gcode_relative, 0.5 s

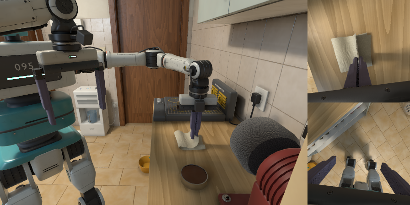R 365 72 213, 0 0 -100, 0 -100 0, 128. L 518 433 43, 0 0 -100, 71 70 0, 2. Camera 820 -72 408, -67 64 -37, 69 72 -1

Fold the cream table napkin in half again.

T1 G91 G1 X0.0 Y-0.1 Z0.0
T2 G91 G1 X12.5 Y14.5 Z-14.4 A-2.6 B2.8 C-0.1 S0.2
